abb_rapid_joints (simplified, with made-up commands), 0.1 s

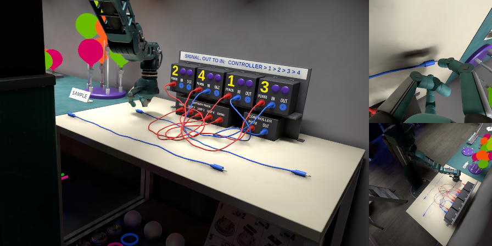R joints -24 44 42 -3 -90 -37, 589 278 33, 27 51 -82, 39 72 57, 39, tips 0 30 107, 24 14 152, -24 14 153. Torso joints 685. Base. Camera -373 -567 367, 80 52 -29, 56 -82 8
MoveAbsJ [-24.2,43.6,42.2,-3.0,-89.9,-37.4], v10, fine, tool0;
g_MoveTo 39.5;
Set_thumb [0.0,29.6,106.8];
Set_index [23.6,13.6,152.3];
Set_middle [-23.6,13.6,152.6];
Set_torso [684.6];
Set_base [0.0,0.0,0.0];

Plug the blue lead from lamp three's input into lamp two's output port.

MoveAbsJ [-24.3,45.5,34.7,-3.0,-84.2,-36.5], v300, fine, tool0;
g_MoveTo 39.7;
Set_index [24.1,14.0,152.3];
Set_middle [-24.1,14.0,152.5];
Set_base [0.1,0.0,0.0];
